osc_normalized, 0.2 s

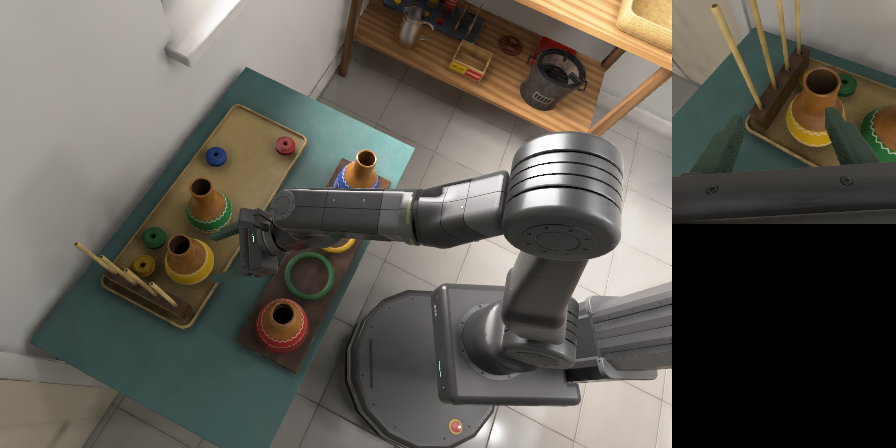R 652 -119 214, 79 11 -61, 14 -99 -1, 72. Base. Camera 524 130 991, -11 -39 -91, -99 -1 13

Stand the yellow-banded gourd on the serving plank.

[0.171, -0.155, -0.011, -0.005, 0.012, -0.038, -0.30, 0.000, 0.000, 0.000]
